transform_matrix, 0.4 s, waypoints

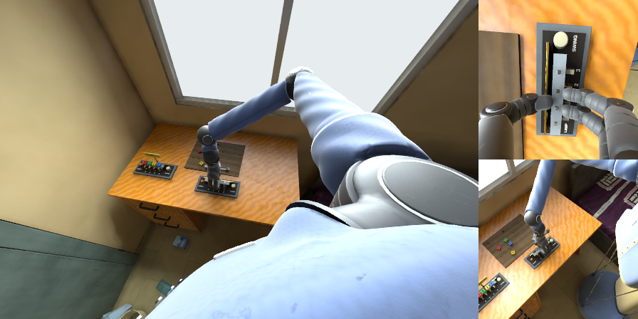R 598 -159 820, 0 1 -100, -76 64 0, 13, tips 0 -19 159, 15 16 160, -15 16 160. Base. Head -30 53. Camera 122 -43 1666, 52 -30 -80, -50 -87 0
matrix: -0.644 -0.765 0.003 0.598 -0.765 0.644 0.007 -0.159 -0.007 0.002 -1.000 0.820; gripper: 0.013; thumb: 0.000 -0.019 0.159; index: 0.015 0.016 0.160; middle: -0.015 0.016 0.160
base: 0.000 0.000 0.000
head: -0.520 0.920

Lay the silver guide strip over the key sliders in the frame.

matrix: -0.644 -0.765 0.003 0.598 -0.765 0.644 0.007 -0.159 -0.007 0.002 -1.000 0.815; gripper: 0.000; thumb: 0.000 -0.017 0.157; index: 0.015 0.013 0.159; middle: -0.015 0.013 0.159
